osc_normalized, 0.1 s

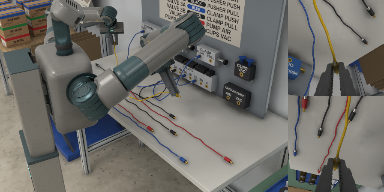R 504 -62 170, 22 -53 -82, 92 39 0, 13. L 451 545 212, 26 52 -82, -89 45 0, 13. Base. Camera -188 -1260 979, 35 78 -51, 90 -43 -3

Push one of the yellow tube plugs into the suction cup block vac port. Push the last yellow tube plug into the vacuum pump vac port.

[0.059, -0.024, -0.020, 0.011, 0.003, 0.084, 1.00, 0.090, -0.121, 0.023, -0.007, -0.007, -0.057, 1.00, 0.000, 0.000, 0.000]
